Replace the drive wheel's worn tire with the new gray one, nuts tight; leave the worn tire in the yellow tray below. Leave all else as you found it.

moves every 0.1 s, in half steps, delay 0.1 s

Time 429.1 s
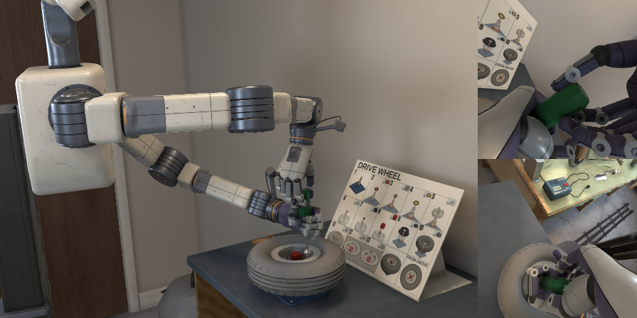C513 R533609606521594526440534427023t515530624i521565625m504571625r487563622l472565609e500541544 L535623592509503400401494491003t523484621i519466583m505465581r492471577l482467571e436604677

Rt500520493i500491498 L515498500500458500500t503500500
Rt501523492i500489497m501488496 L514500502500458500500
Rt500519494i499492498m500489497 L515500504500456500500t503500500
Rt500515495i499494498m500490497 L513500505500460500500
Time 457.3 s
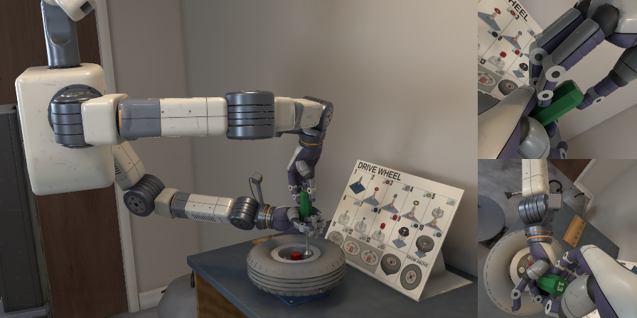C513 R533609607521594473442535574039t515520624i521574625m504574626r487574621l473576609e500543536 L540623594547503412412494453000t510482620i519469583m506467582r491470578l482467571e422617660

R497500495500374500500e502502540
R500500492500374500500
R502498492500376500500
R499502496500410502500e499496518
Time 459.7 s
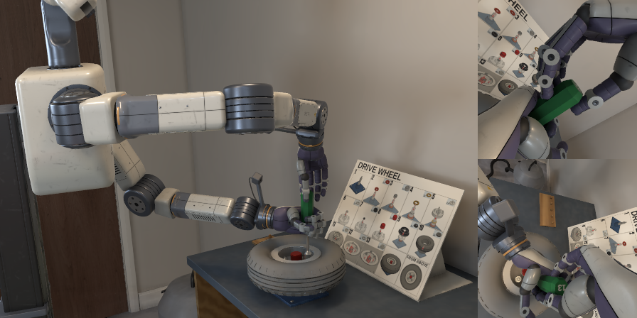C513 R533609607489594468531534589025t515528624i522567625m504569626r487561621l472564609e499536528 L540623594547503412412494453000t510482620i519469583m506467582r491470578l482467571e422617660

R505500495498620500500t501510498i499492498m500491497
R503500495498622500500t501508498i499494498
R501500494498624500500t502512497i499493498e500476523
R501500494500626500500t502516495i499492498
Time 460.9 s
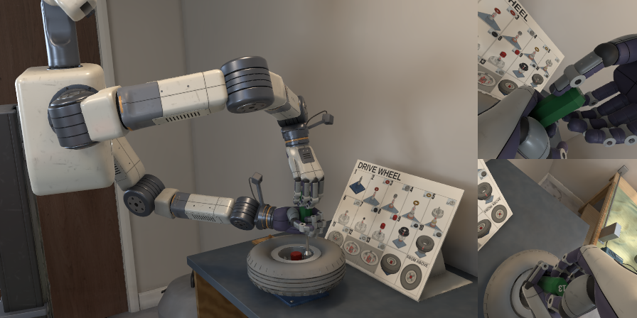C513 R533609606493594533521533408024t513528624i522566625m504569626r487561621l472563609e499529544 L540623594547503412412494453000t510482620i519469583m506467582r491470578l482467571e422617660

R498500501501542502500t506521493i499490497m500490496
R498500501t507518495i499491497m500491497
Rt508515496i499492498
Ri499493498m500489497
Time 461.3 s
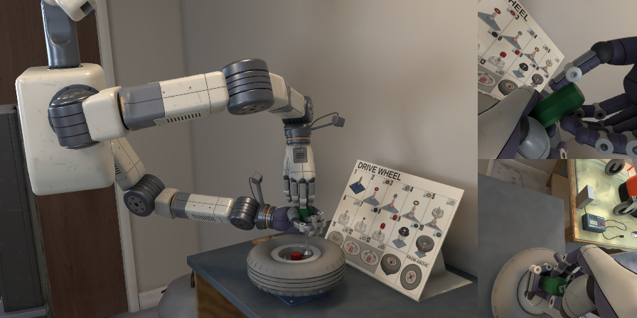C513 R533609606502594534494534406025t511528624i522566625m504569626r487561621l472563609e499530545 L540623594547503412412494453000t510482620i519469583m506467582r491470578l482467571e422617660

Rt508515496
Rt508518495i499491498
Rt508520494i499491497 Le504496507
Ri499490497
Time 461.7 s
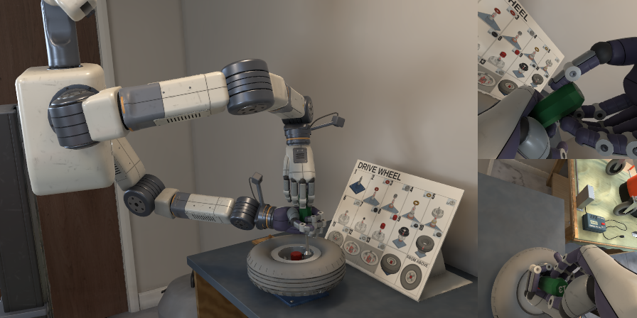C513 R533609606502594534494534406025t513527624i522566625m504569626r487561621l472563609e499530545 L540623594547503412412494453000t510482620i519469583m506467582r491470578l482467571e423617660

Le505496512
hold
L500500500500496500500e504496507
L507498504500476500500e487510470
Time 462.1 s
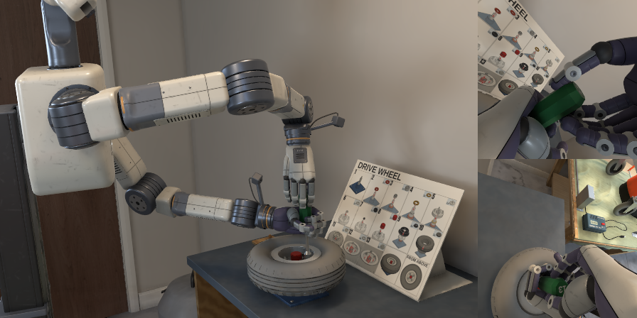C513 R533609606502594534494534406025t514527624i522565625m504568626r487561621l472563609e499530545 L540623594547503412412494453000t510482620i519469583m506467582r491470578l482467571e424617662

L514498510500454500500e475520429
L515500514500440500500e475518411
L513498514500444500500e481508413
L506498508500466500500e489502439
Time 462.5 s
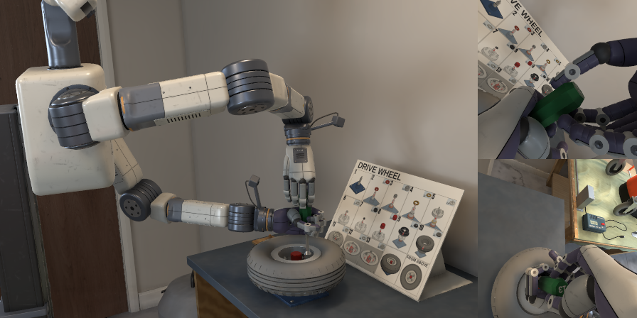C513 R533609606502594534494534406025t514527624i522565625m504568626r487561621l472563609e499530545 L544623597571503430430494428000t510482620i519469583m506467582r491470578l482467571e420619648

hold
hold
Rt508520494
hold
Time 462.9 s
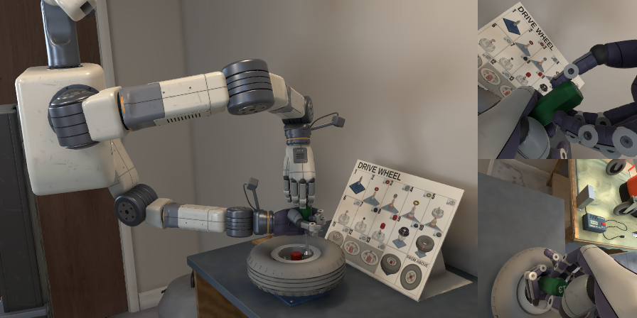C513 R533609607502594534494534406025t514527624i522565625m504568626r487561621l472563609e499530545 L545623598578504438438494422000t510482620i519469583m506467582r491470578l482467571e419619644

hold
L500500500
hold
L500498498500502500500
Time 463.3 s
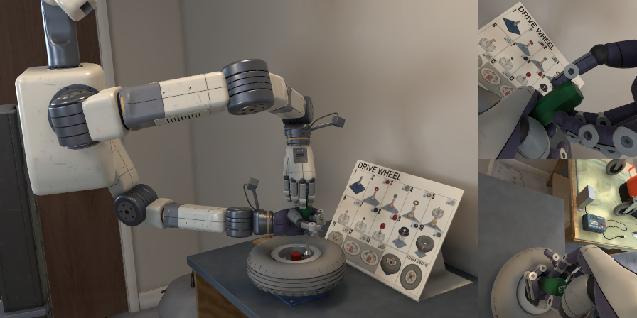C513 R533609606502594534494534406025t515527624i522565625m504568626r487561621l472563609e499530545 L545623598578504438438494422000t510482620i519469583m506467582r491470578l482467571e419619644

L502494492500506500500e510498511
L502492490500506500500e511496513
hold
L501496496500502500500
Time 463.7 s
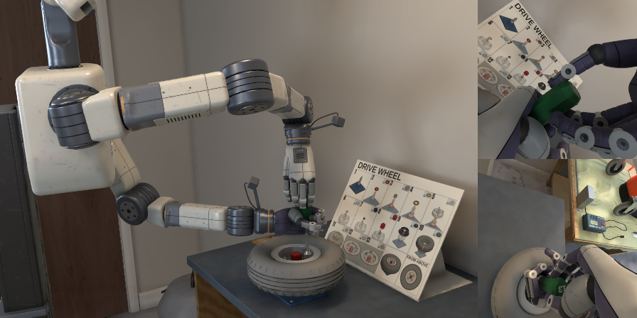C513 R533609606502594534494534406024t515527624i522566625m504568626r487561621l472563609e499530545 L545622597576504435436494424000t510482620i519469583m506467582r491470578l482467571e420619646

hold
hold
Lt501505502i500499495m500500492r500499493l501500493
Lt504509503i500499494m500501490r500501490l501502491
Lt505508503i500499494m500500491r500501491l500501492
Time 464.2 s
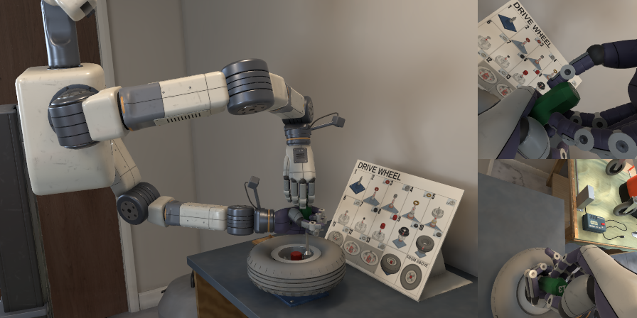C513 R533609606502594534494534406024t516527624i522566625m504568626r487561621l472563609e499530545 L545622597576504435435494424002t510485621i519468579m506467577r491470574l482467567e420619646

Lt504506502i500498495m500498494r500499493l500499494
Rt506519494i498491497m501489496 Li500498495m499497494r499497495l500498495
Li500497496m499498494r499497496l500497496
Li500497496m499498494r499497496l499497496
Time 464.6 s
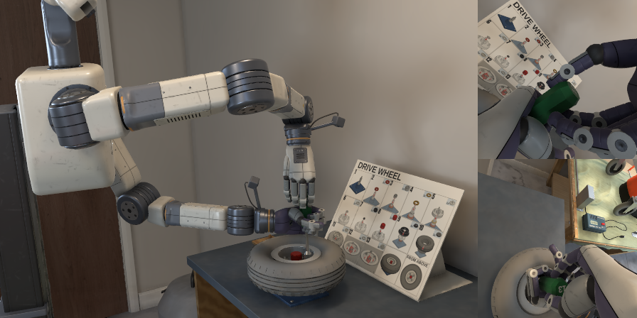C513 R533609606502594534494534406025t516527624i521566625m504568626r487561621l472563609e499530545 L545622597576503435435494424012t515493624i519465572m505466571r491469565l480465557e420619646

Rt506520493m500489496 Li500497496m499498493r499497496l499497497
Rt506521493i499490497 Lr500497496l499497497
Rt506522493 Li501497495r500496496l499497497
Ri499489497m501488496 Lm500498494r501496496l499497497
Ll500497498
Lr500496496l501502502
Rt503511497i500495499m500494498 L497500495500512500500l501503503e506498524
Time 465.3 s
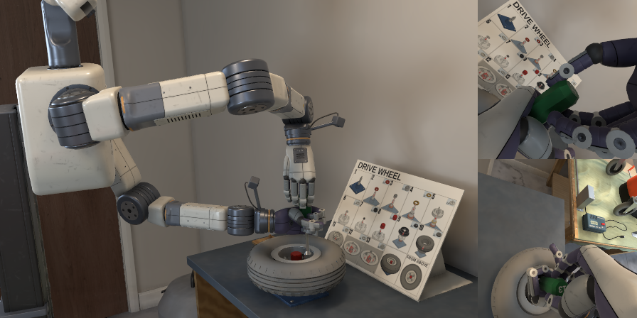C513 R533609606502594534494534406024t516527624i521566625m504568626r487561621l472563609e499530545 L545622597576503435435494424013t515493624i520464570m505466570r491468564l479460552e420619646

Rt499500500i500500499m499500500 L490500489500532500500l501503504
Rt500498500i500502500m500502500r500502500l500502500 L485500488500546500500l500501502
Rt500496500i500504500m500504500r500505500l500505500 L483500487500554500500l500499499e523482580
Rt499493500i500506501m501506500r500511500l500511500 L481500487500556500500e534472583
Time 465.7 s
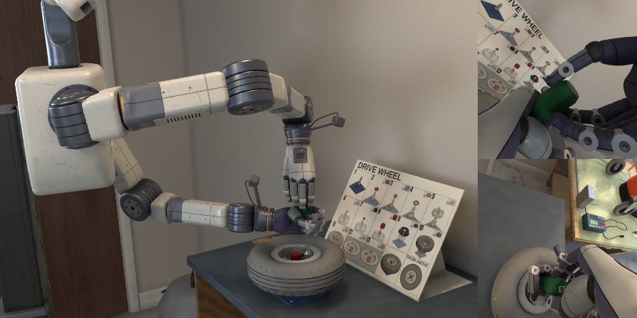C513 R533609607502594534494534406029t516525624i521568625m503570626r487563621l472565609e499530545 L542622594559503420420495440014t515493624i520463571m505465570r490467564l479463556e423617658

Ri500507500m500504500r500511500l500511500 L480500489500558500500e546460586
Ri500504500 L477500492501558502500e555450582
Rt500499500i500501500 L479500495500556500500e559442569
Ri500499500 L478500496500558502500e563436551
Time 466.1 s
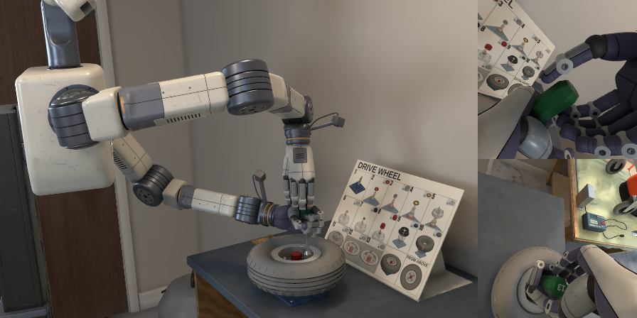C513 R533609607502594534494534406040t515519624i521575625m504575626r487574621l472576609e499530545 L537622591525503403403494475014t515493624i520462572m505465570r491467565l479462555e432609673

L478500498500558500500e568432534
L481500501500546500500e555444518
L491500502500526500500e531468506
hold
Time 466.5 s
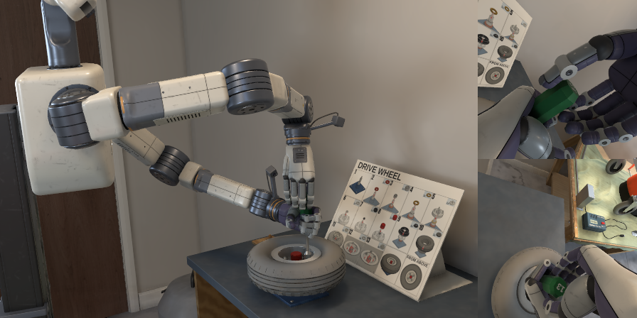C513 R533609607502594534494534406040t515519624i521574625m504575626r487575621l472576609e499530545 L532622591493503400400495507015t515493624i520461572m505465569r490466565l479462555e442599678

L498500500
hold
hold
hold
L491500502500520500500
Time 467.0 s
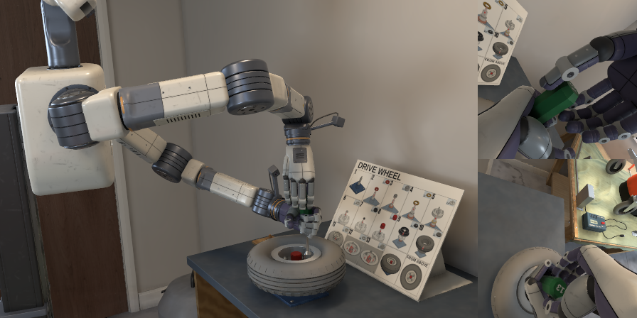C513 R533609607502594534494534406040t515519624i521574625m504575626r487575621l472576609e499530545 L532622591492503400400494508015t515493624i520461572m505465569r490466565l479462555e442599678

L485500502500538500500
L484500504500546500500
L484500504500546500500
L483500508500546500500
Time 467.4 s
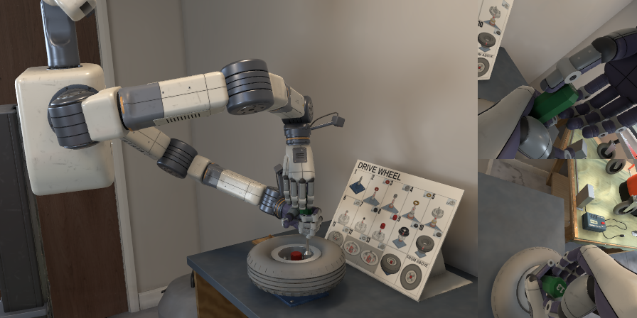C513 R533609607502594534494534406040t515519624i521574625m504575626r487575621l472576609e499530545 L528622592470503405405495529015t515493624i520461572m505465569r490466565l479462555e450593673

L483500508500544500500
L488498505500532500500
L495498503
hold
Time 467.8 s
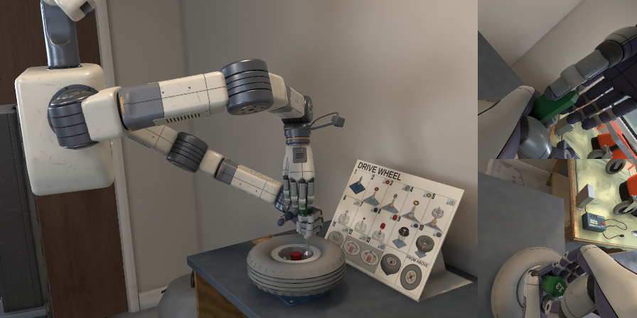C513 R533609606502594534494534406040t515519624i521574625m504575626r487575621l472576609e499530545 L525622593450503414414495550015t515493624i520461572m505464569r490465566l479462555e456588662

hold
Rt500504500i500496500m500494499r500495500l500496500
R502500500500502500500t500505500i500491500l500491500
Ri500496500m500495500r500495500l500496500
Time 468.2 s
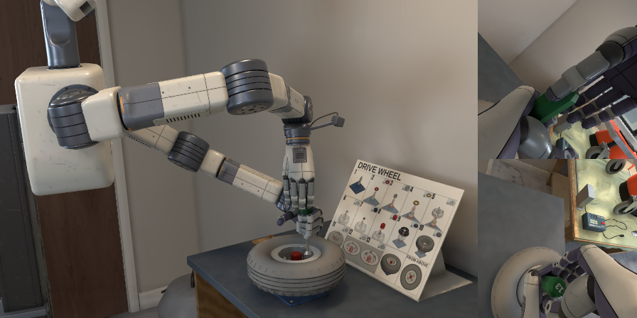C513 R533609607502594534494534406035t515521624i521572625m504571625r487572621l472574609e499530545 L525622593449502414414495550015t515493624i520461572m505464570r490465566l479462555e456588661

Rt500504500i500496500m500496500r500495500l500495500
Rt499500500i500499500m500501500r500494500l500496500
Rt501513497i500492498m501498499
Rt502525492i499485496m501495498
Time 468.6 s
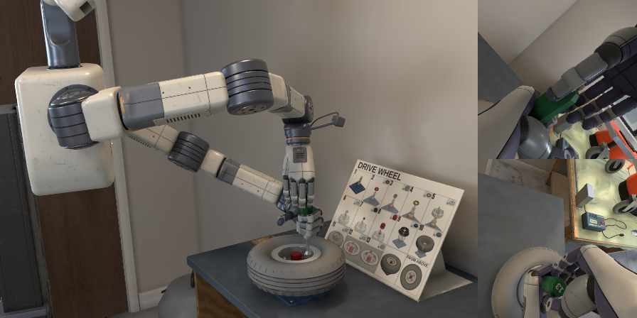C513 R533609607502594534493534406030t515523624i521569626m504568625r487565621l472567610e499530545 L525622593449502414414495550015t515493624i520461572m505464570r490465566l479462555e456588661

Rt503532488i499482494m500492497 Li500502505m500501508r500501508l501501507
Ri499481494 Lm500499510r500499510
Rt503531488i499479493m500490497r500498500l500498500 Li500501506m501497512r500497511l501501506
Rt505531488m501488497 Li500501505m500500508r500498509l501502505
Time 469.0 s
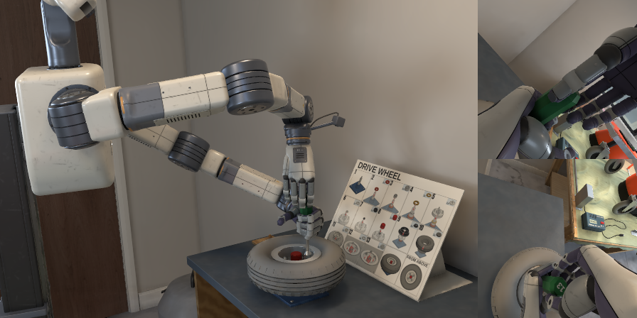C513 R533609606502594534493534406026t514528623i521568625m504568625r487564621l472566610e499530545 L525622593449503414414495551014t515493624i520463576m505464578r490465574l480463561e457587661

Rt505532487i499478493m501488496 Li500503504m500503504r500503504l501502504
Rt505534486i499477492 L498500500i499504502m500504500r500505499l501502504
Rt505533487i499478493 Li499504502l501502504
Rt505530488i499479493m501489496 Lr501502498l501501504
